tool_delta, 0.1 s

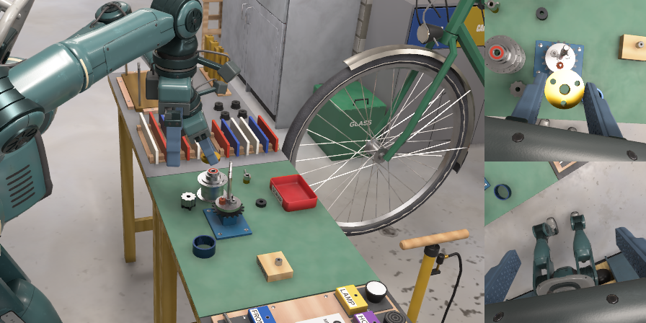R -77 488 859, 0 100 0, 5 0 -100, 110. L -25 697 1176, 42 91 8, 21 0 -98, 43. Base. Camera 904, 3 52 85, 100 -7 0

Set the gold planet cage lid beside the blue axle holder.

R500500500 L455504520500500500490 B500500500
